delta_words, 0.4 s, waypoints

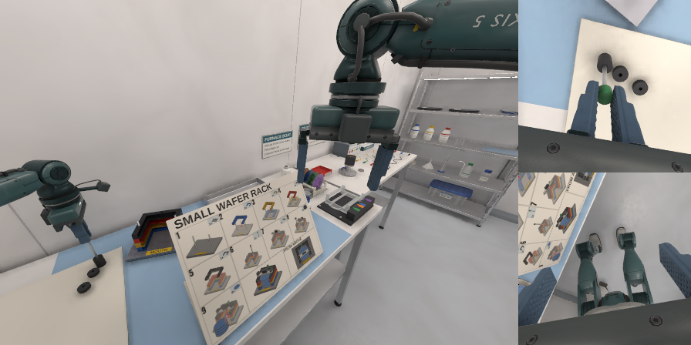R 136 143 271, 0 100 0, 98 0 -21, 110. L -511 390 374, 0 100 0, 61 0 -79, 15. Base. Camera 520, 0 44 90, 100 0 0

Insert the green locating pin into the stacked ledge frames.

R right 0 L right 20 up 91 away 24 cw 1 close 15 B500500500
